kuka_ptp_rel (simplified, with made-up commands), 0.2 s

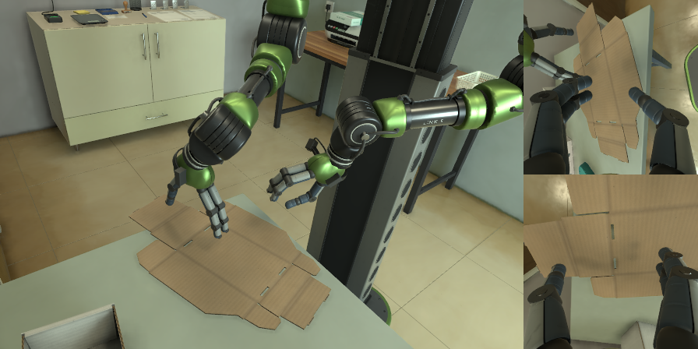R joints -21 4 78 -38 -93 -73, 455 -149 65, 0 0 -100, -10 100 0, 126, tips 0 -75 145, 12 74 147, -12 74 147. L joints -45 -24 105 12 -73 11, 304 -27 96, 53 -51 -68, -68 23 -69, 52, tips 0 35 145, 12 -34 147, -12 -34 147. Torso joints 826. Base. Camera 861 321 592, -67 -49 -56, -64 76 9

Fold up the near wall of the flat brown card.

R: PTP_REL {A1 0.02, A2 0.77, A3 -5.22, A4 0.07, A5 3.51, A6 2.75}
L: PTP_REL {A1 1.03, A2 -0.89, A3 -0.21, A4 0.43, A5 0.63, A6 -2.28}
L: GRIP(52.2)
